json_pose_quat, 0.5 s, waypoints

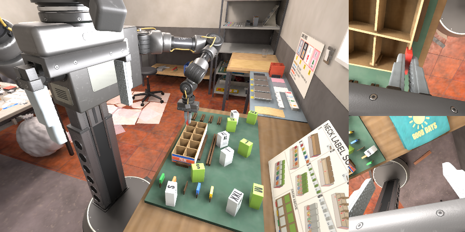R 522 -361 512, 0 0 -100, 0 -100 0, 110. L 334 296 81, 0 0 -100, -98 -22 0, 8. Base. Camera 746 -505 648, -46 73 -51, 85 52 -1
{"right": {"position": [0.522, -0.361, 0.512], "rotation": [0.000, 1.000, 0.000, -0.001], "gripper": 0.110}, "left": {"position": [0.334, 0.296, 0.081], "rotation": [0.002, -0.780, 0.626, 0.001], "gripper": 0.008}, "base": [0.000, 0.000, 0.000]}

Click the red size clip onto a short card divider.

{"right": {"position": [0.519, -0.361, 0.513], "rotation": [0.000, 1.000, 0.000, 0.000]}, "left": {"position": [0.333, 0.296, 0.084], "rotation": [0.001, -0.779, 0.627, -0.001], "gripper": 0.000}}
